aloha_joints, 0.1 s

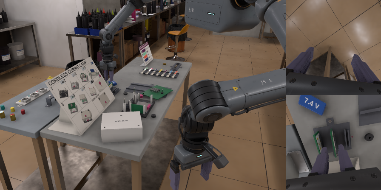R joints 54 75 -100 77 -44 0 48, 329 -586 91, 0 0 -100, -72 70 0, 27. L joints 21 59 -32 92 -83 -29 14, 399 430 167, 0 0 -100, 100 0 0, 94. Torso joints 613. Base. Camera 739 842 693, -37 -82 -44, -91 42 0
[0.372, 1.022, -0.561, 1.601, -1.455, -0.510, 0.251, 1.00, 0.934, 1.311, -1.745, 1.351, -0.761, 0.005, 0.831, 0.28, 0.613, 0.000, 0.000, 0.000]

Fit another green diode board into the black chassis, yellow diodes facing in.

[0.372, 1.022, -0.561, 1.601, -1.455, -0.509, 0.250, 1.00, 0.933, 1.308, -1.744, 1.347, -0.766, 0.009, 0.834, 0.28, 0.613, 0.000, 0.000, 0.000]
